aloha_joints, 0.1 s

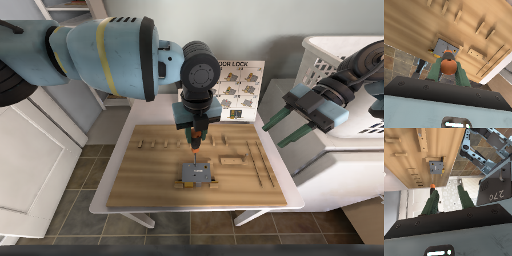R joints 107 63 -66 110 -53 84 119, 424 -213 1006, -23 63 -74, -94 -35 0, 46. L joints 137 11 -101 97 107 -81 98, 455 -12 958, 0 0 -100, 26 -97 0, 32. Torso joints 377. Base. Head 0 48. Camera 204 0 1277, 67 0 -74, 0 -100 0
[2.392, 0.195, -1.757, 1.691, 1.861, -1.413, 1.703, 0.29, 1.874, 1.102, -1.149, 1.926, -0.928, 1.473, 2.073, 0.42, 0.377, 0.000, 0.000, 0.000, -0.002, 0.839]

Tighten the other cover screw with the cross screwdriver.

[2.354, 0.197, -1.717, 1.686, 1.828, -1.448, 1.294, 0.18, 1.872, 1.102, -1.149, 1.925, -0.929, 1.472, 2.072, 0.42, 0.377, 0.000, 0.000, 0.000, 0.000, 0.838]
